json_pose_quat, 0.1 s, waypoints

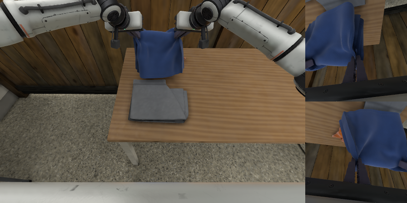R 739 -116 1039, 70 21 -68, -15 98 15, 6. L 739 73 1039, 70 -20 -68, 14 98 -14, 4. Base. Head 0 55. Camera 143 0 1352, 58 0 -81, 0 -100 0
{"right": {"position": [0.739, -0.116, 1.039], "rotation": [0.387, -0.040, 0.916, 0.096], "gripper": 0.006}, "left": {"position": [0.739, 0.073, 1.039], "rotation": [0.388, 0.039, 0.916, -0.091], "gripper": 0.004}, "base": [0.000, 0.000, 0.000], "head": [0.001, 0.952]}

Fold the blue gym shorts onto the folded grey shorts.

{"right": {"position": [0.722, -0.116, 1.013], "rotation": [0.384, -0.040, 0.918, 0.092], "gripper": 0.004}, "left": {"position": [0.721, 0.073, 1.014], "rotation": [0.388, 0.040, 0.916, -0.091], "gripper": 0.002}, "base": [0.000, 0.000, -0.001], "head": [0.001, 0.961]}
